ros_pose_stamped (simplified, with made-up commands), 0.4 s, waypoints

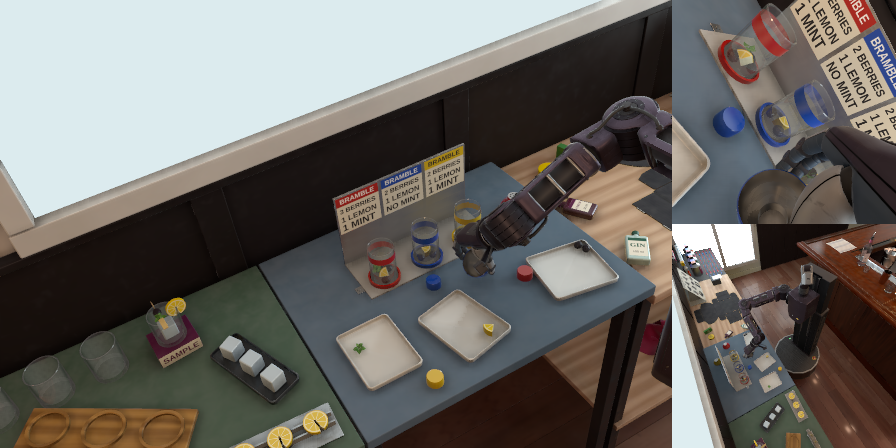R 523 -87 56, 0 -23 -97, 100 -4 1, 55, tips 13 4 105, 20 72 106, 5 72 105, -9 35 47, -18 35 42. Base. Camera -58 633 966, 63 -44 -64, -66 -74 -14
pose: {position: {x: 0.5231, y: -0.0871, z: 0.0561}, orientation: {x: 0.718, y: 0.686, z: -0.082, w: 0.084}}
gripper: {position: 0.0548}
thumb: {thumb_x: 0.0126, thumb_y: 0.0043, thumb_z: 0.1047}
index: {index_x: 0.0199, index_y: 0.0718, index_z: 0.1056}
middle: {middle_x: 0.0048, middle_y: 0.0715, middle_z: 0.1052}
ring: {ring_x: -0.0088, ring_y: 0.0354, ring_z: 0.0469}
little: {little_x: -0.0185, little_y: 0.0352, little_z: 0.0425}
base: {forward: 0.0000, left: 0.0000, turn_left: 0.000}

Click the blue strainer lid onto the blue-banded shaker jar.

pose: {position: {x: 0.5193, y: -0.0956, z: 0.0471}, orientation: {x: 0.698, y: 0.673, z: -0.173, w: 0.175}}
gripper: {position: 0.0403}
thumb: {thumb_x: 0.0135, thumb_y: 0.0206, thumb_z: 0.1038}
index: {index_x: 0.0189, index_y: 0.0626, index_z: 0.1053}
middle: {middle_x: 0.0050, middle_y: 0.0643, middle_z: 0.1043}
ring: {ring_x: -0.0091, ring_y: 0.0356, ring_z: 0.0467}
little: {little_x: -0.0181, little_y: 0.0353, little_z: 0.0424}
base: {forward: 0.0001, left: 0.0002, turn_left: 0.000}
